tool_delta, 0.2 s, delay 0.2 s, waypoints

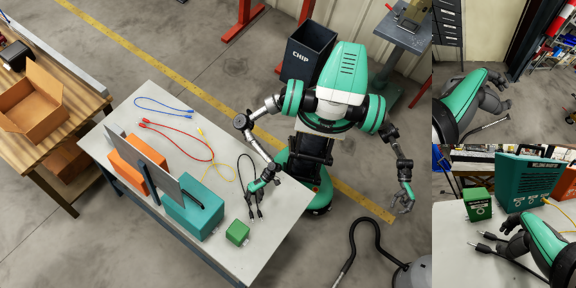R 187 1865 691, 0 85 -53, -98 -10 -16, 30, tips 15 24 124, 24 70 125, 6 69 125, -10 40 66, -21 39 60. L 868 1741 608, -58 57 -59, -71 0 70, 28, tips 15 -26 124, 24 -68 125, 6 -69 126, -10 -40 66, -21 -39 60. Base. Camera 1936, -1 87 49, 100 1 0

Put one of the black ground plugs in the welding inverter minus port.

R516517546500513497501t499500500i500500500r500501501l500500501 L500500500500500500501i500500500r500500500l500500499 B500500500
